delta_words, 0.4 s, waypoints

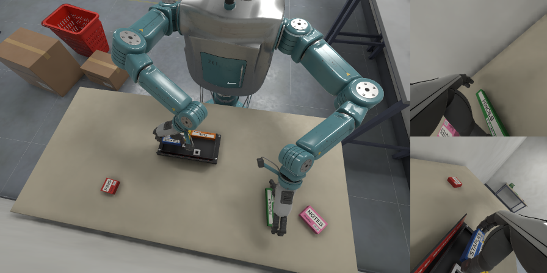R -158 683 301, 0 100 1, -99 0 17, 72, tips 14 3 124, 21 90 126, 4 91 126. L 206 701 56, -1 100 -1, 8 1 100, 96, tips 15 33 110, 21 -127 110, 4 -127 112. Base. Camera 745, -3 91 42, 100 4 0

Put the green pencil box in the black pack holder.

R left 1 down 8 away 2 tipaway 0 close 15t500509500i499496501m500495500 L down 18t500500500i500501500m500500500 B500500500
